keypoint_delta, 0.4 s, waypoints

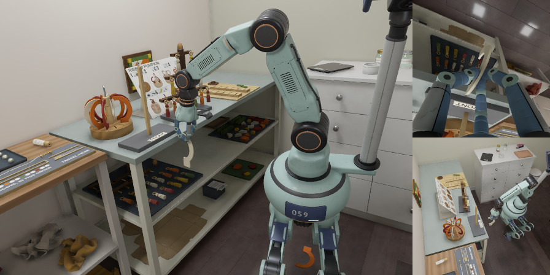R -116 490 1133, -12 99 10, -69 -1 -72, 1, tips 0 -12 146, 5 3 146, -7 3 146. Base. Camera 1283, -3 40 92, 100 7 0

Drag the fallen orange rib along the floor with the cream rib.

R562588605551500491539505489t500520488i488483488m509486492 B500500500
